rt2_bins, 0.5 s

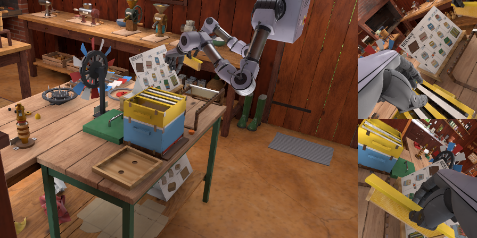R 540 -143 349, 5 10 -99, 49 87 11, 12, tips 15 33 124, 22 61 125, 5 60 125, -12 43 56, -28 40 51. L 430 298 407, 8 -5 -100, -87 48 -10, 23, tips 15 -28 125, 22 -66 125, 5 -65 125, -11 -40 66, -27 -38 60. Base. Camera -303 1755 962, 38 -80 -46, -88 -46 8

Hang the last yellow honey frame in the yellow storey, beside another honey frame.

0 128 128 128 128 128 128 255 128 128 128 128 128 128 128 128 128 128 128 128 128 128 128 128 128 128 128 128 128 195 128 128 128 128 128 128 128 128 128 128 128 128 128 128 128 127 199 159
